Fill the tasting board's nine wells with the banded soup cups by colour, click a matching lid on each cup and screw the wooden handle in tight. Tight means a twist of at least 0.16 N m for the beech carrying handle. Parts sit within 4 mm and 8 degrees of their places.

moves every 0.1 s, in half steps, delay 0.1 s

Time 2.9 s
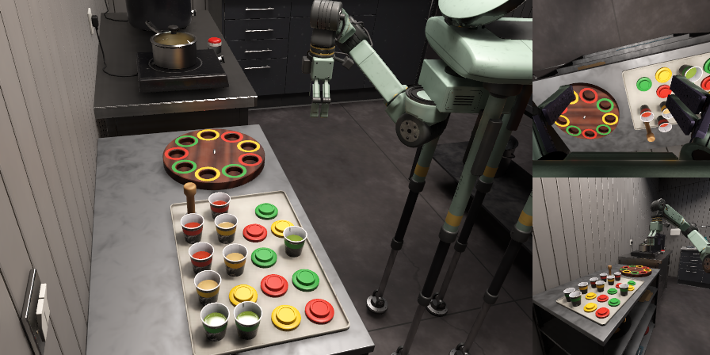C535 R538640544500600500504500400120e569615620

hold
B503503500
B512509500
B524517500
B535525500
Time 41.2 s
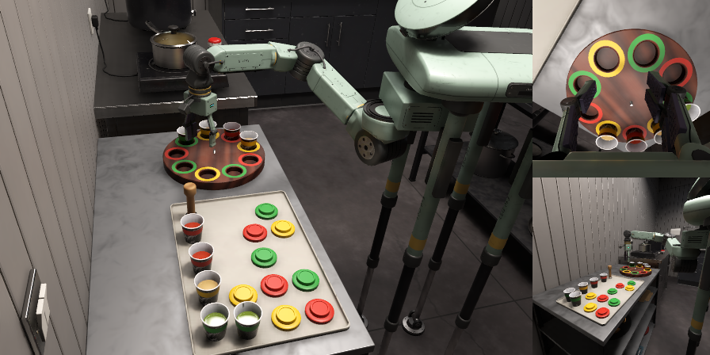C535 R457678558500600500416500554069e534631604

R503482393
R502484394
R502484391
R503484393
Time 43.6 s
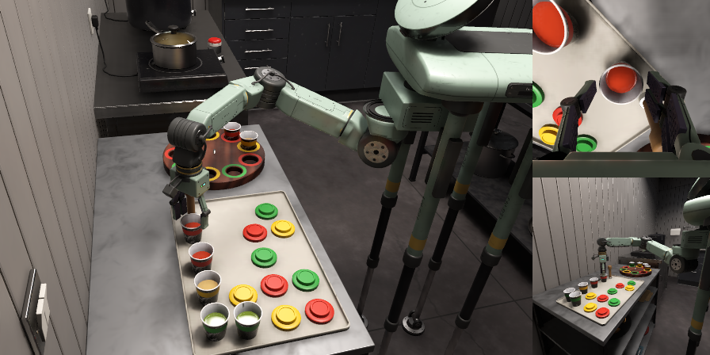C535 R459696487500600500416500554069e504638565

hold
hold
R500500500500500500477
hold
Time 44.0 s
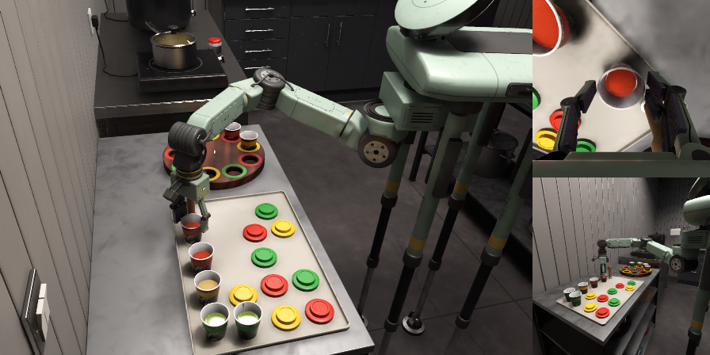C535 R459698487500600500416500554069e504639565

hold
hold
hold
hold
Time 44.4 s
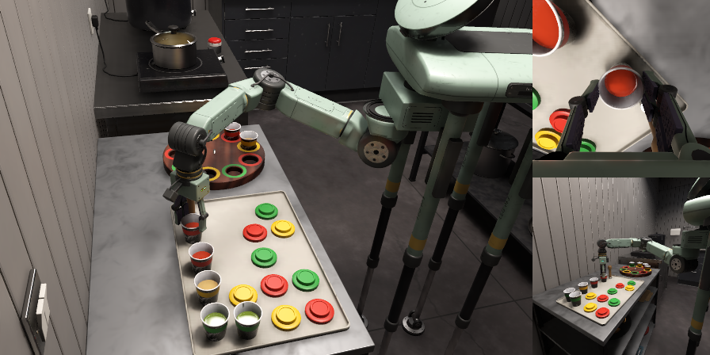C535 R459698487500600500416500554056e504639565

R500492500
R500480500
R500454500
R500424500
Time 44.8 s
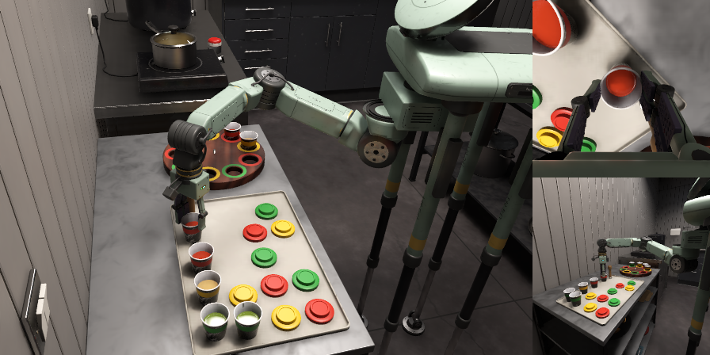C535 R459696487500600500416500554051e504638565

R498400504
R495392513
R492400527
R489416544
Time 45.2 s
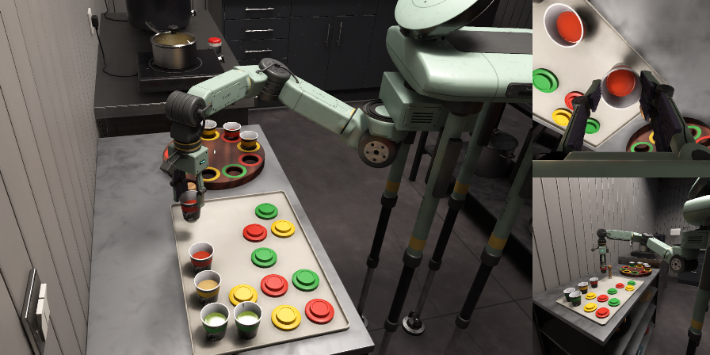C535 R458676488500600500416500554051e507629563

R484442562
R479472577
R475498590
R471516598
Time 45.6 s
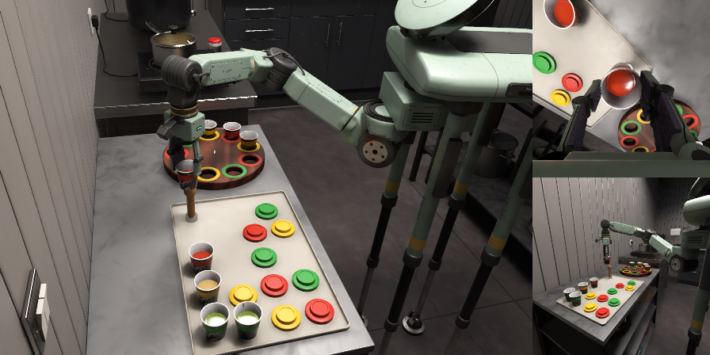C535 R455663501500600500416500554051e511624568

R470524605
R470526605
R470526605
R471526604
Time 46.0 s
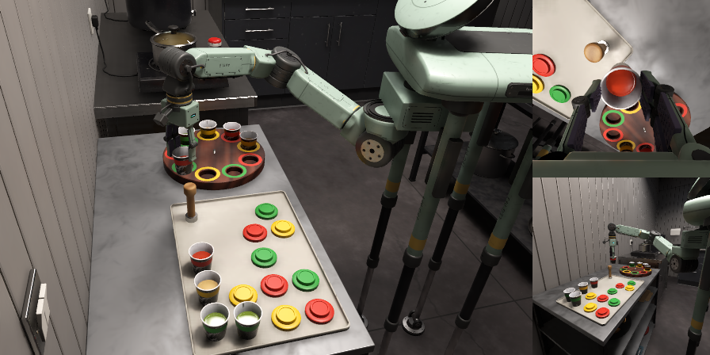C535 R449667524500600500416500554051e516628581

R471524604
R471524604
R470524605
R470524605
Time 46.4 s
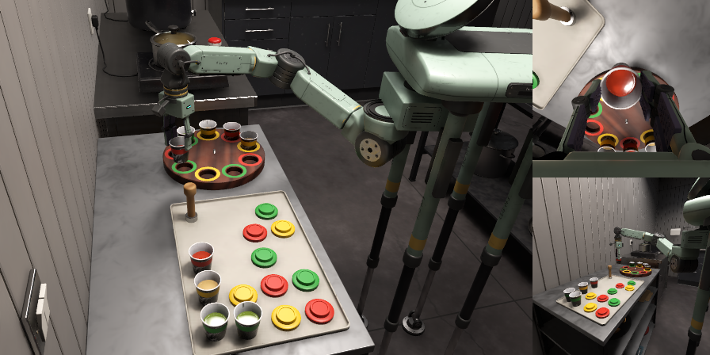C535 R442673547500600500416500554051e519632590

R470526605
R471528604
R474534593
R479542577
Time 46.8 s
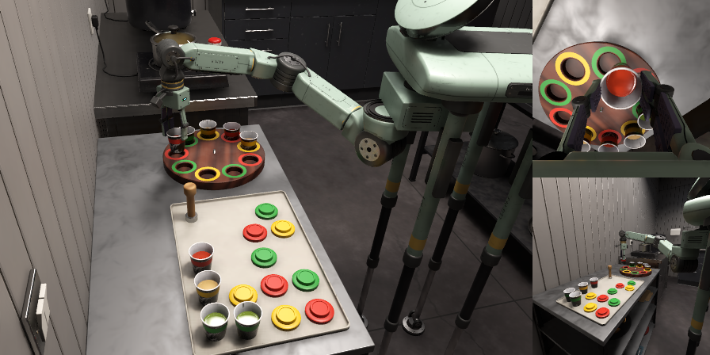C535 R436679570500600499416500554051e521637594

R484544550
R492538521
R498526504
R501510499
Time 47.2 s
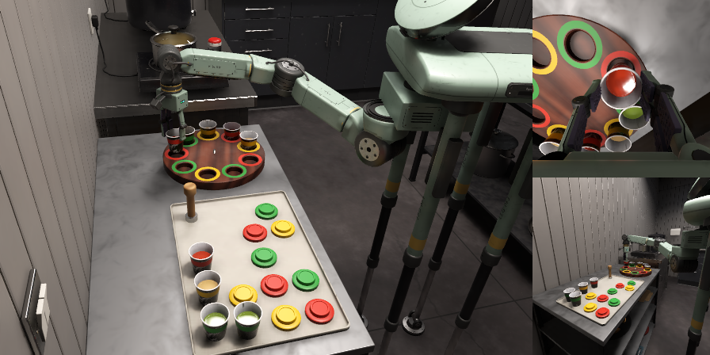C535 R433688582500600500416500554051e521642596

hold
hold
hold
hold
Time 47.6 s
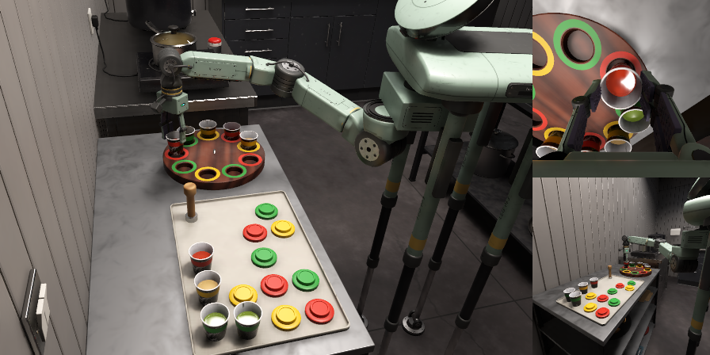C535 R433689582500600500416500554051e521642596

R500512500
R500524500
R500530500
R501528499
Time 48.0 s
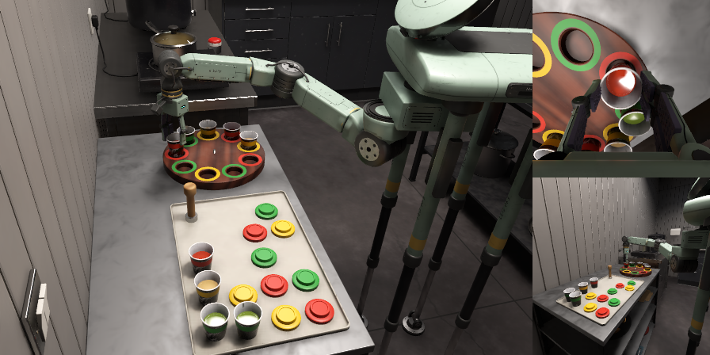C535 R433692582500600500416500554051e521644597

R501518499
R500506500
hold
hold
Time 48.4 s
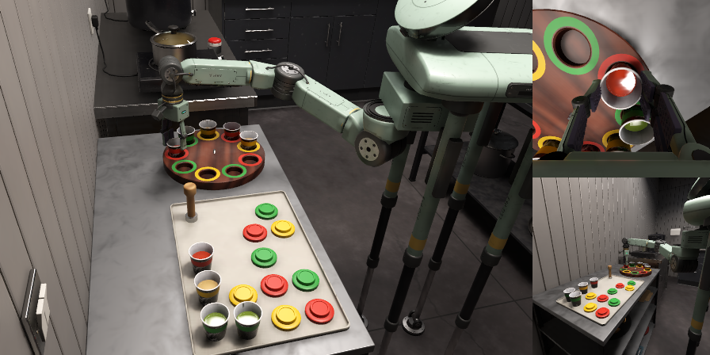C535 R433695582500600500416500554051e521645598

R500502500500500500519
hold
hold
hold
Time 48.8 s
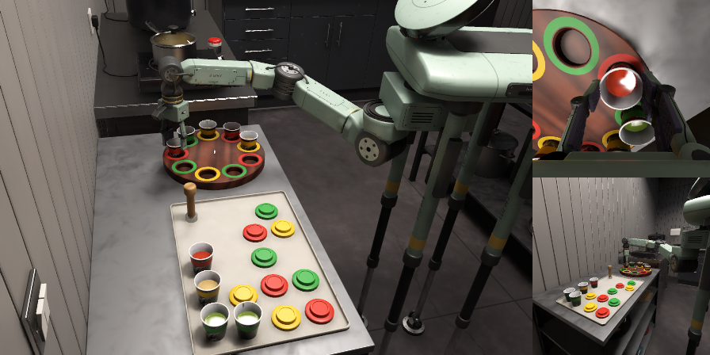C535 R433696582500600500416500554056e521646598

hold
hold
R500492500
R500478500
